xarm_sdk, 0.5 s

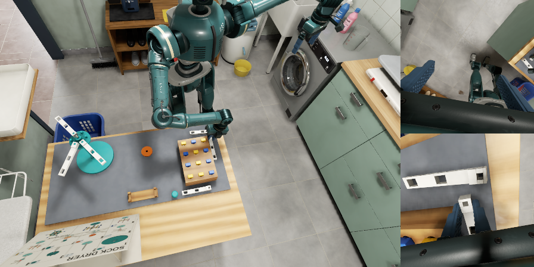R 397 -153 31, -10 -21 -97, 41 88 -23, 20. L 414 302 463, 0 0 -100, 0 -100 0, 110. Base. Camera 760 -591 1070, -35 34 -87, 59 80 7
right.set_servo_cartesian([396.7, -153.0, 31.1, -166.6, 0.0, 155.1])
right.set_gripper_position(154)
left.set_servo_cartesian([414.2, 301.7, 462.5, -180.0, 0.0, 0.0])
left.set_gripper_position(850)
base.move(0.0, 0.0, 0.0)

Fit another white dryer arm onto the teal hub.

right.set_servo_cartesian([396.6, -171.9, 116.7, -166.8, 0.8, 151.6])
right.set_gripper_position(0)
left.set_servo_cartesian([414.4, 301.5, 462.6, -180.0, 0.0, 0.0])
base.move(-0.1, -0.2, 0.0)
